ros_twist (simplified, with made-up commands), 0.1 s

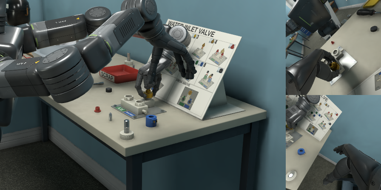R 532 -206 201, 0 0 -100, 92 38 0, 96, tips 15 -12 123, 21 106 124, 4 106 125, -13 107 122, -28 104 102. L 534 107 53, -1 0 -100, 97 23 -1, 24, tips 18 -28 124, 23 -69 126, 5 -67 125, -10 -40 60, -21 -40 55. Camera 261 -1452 564, 15 94 -31, 99 -16 1

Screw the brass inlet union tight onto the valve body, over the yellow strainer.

right_twist: {linear: {x: 0.000, y: 0.000, z: 0.000}, angular: {x: 0.00, y: 0.00, z: 0.00}}
right_gripper: {position: 0.096}
right_thumb: {thumb_x: 0.000, thumb_y: 0.000, thumb_z: 0.000}
right_index: {index_x: 0.000, index_y: 0.000, index_z: 0.000}
right_middle: {middle_x: 0.000, middle_y: 0.000, middle_z: 0.000}
right_ring: {ring_x: 0.000, ring_y: 0.000, ring_z: 0.000}
right_little: {little_x: 0.000, little_y: 0.000, little_z: 0.000}
left_twist: {linear: {x: 0.000, y: 0.000, z: 0.000}, angular: {x: -0.01, y: 0.00, z: -0.09}}
left_gripper: {position: 0.009}
left_thumb: {thumb_x: 0.000, thumb_y: 0.000, thumb_z: 0.000}
left_index: {index_x: 0.000, index_y: 0.000, index_z: 0.000}
left_middle: {middle_x: 0.000, middle_y: 0.000, middle_z: 0.000}
left_ring: {ring_x: 0.000, ring_y: 0.000, ring_z: 0.000}
left_little: {little_x: 0.000, little_y: 0.000, little_z: 0.000}
